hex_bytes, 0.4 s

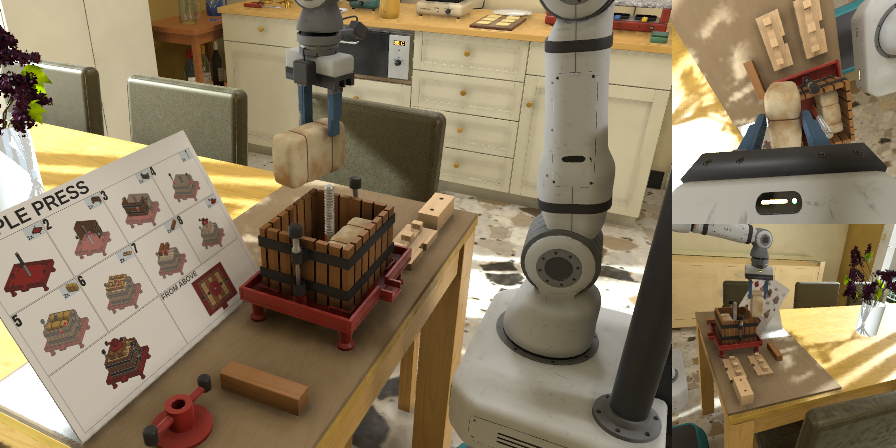R -27 338 1008, 0 100 1, 75 1 -66, 51. Camera 625, 0 46 89, 100 0 0

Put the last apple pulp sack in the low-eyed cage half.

5539918507FC81D566A80
